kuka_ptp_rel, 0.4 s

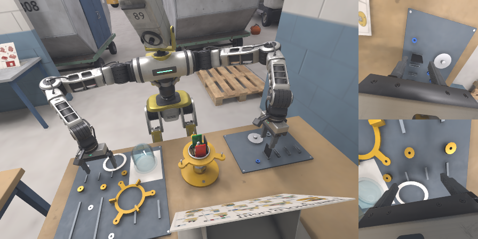R joints 107 75 -124 112 -95 67 -143, 395 -358 51, 9 1 -100, 0 -100 -1, 110. L joints 109 61 -120 90 -81 78 -65, 466 374 109, 0 0 -100, -100 0 0, 54. Torso joints 368. Base. Camera 928 -25 676, -78 6 -63, 16 98 -10

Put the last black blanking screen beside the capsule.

L: PTP_REL {A1 -0.85, A2 0.66, A3 -0.03, A4 -1.51, A5 -0.20, A6 -0.48, A7 -2.04}
